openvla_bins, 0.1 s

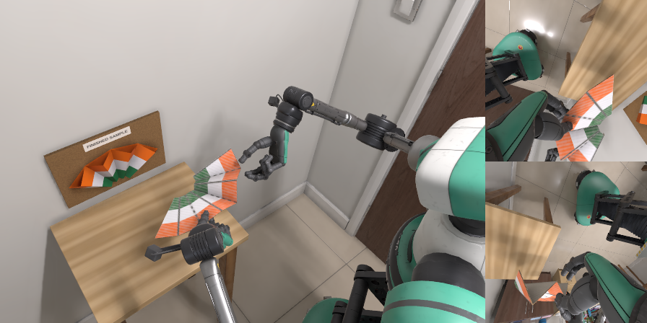R 12 14 984, -84 51 -18, 37 79 49, 33, tips 15 23 124, 24 71 125, 6 71 125, -10 40 66, -21 39 60. L -88 134 902, -10 -55 83, -18 -81 -56, 0, tips 14 -43 124, 22 -54 125, 6 -52 125, -10 -43 56, -22 -42 51. Base. Camera 1002, 6 -68 -73

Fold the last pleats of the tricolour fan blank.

133 132 126 128 132 139 89 128 128 128 128 128 128 128 128 128 128 128 128 128 128 128 134 126 132 131 123 117 0 128 128 128 128 128 128 128 128 128 128 128 128 128 128 128 128 128 128
